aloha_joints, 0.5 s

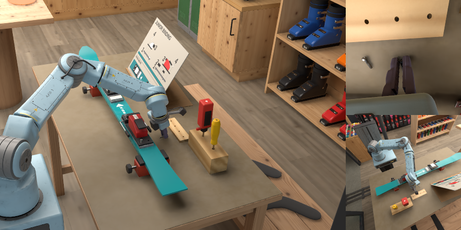R joints 127 -76 118 84 -83 -62 -19, 664 225 14, 26 4 -97, 14 -99 0, 8. Torso joints 568. Base. Camera 38 -1106 1069, 37 75 -55, 91 -41 5
[2.210, -1.319, 2.052, 1.460, -1.443, -1.079, -0.330, 0.11, 0.568, 0.000, 0.000, 0.000]

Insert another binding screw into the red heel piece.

[2.200, -1.274, 2.023, 1.466, -1.476, -1.120, -0.296, 0.00, 0.568, 0.000, 0.000, 0.000]
